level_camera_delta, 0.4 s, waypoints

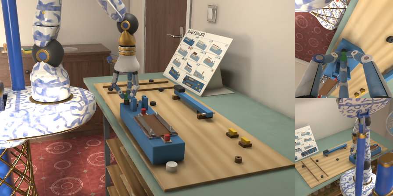R -67 363 1101, -1 100 0, 95 1 33, 13, tips 0 -15 145, 12 7 145, -12 6 146. Base. Camera 470, 1 32 95, 100 -2 0

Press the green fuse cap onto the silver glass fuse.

R500510500500499499487t500517491i479487486m521488487 B500500500
